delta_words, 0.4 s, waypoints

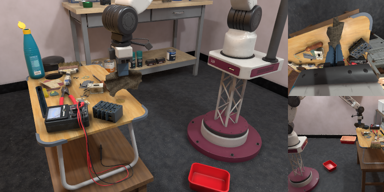R -81 322 793, 0 100 0, 36 0 -93, 4. Camera 1155, 0 47 88, 100 0 0

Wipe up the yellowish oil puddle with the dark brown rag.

R right 1 down 62 away 1 close 4
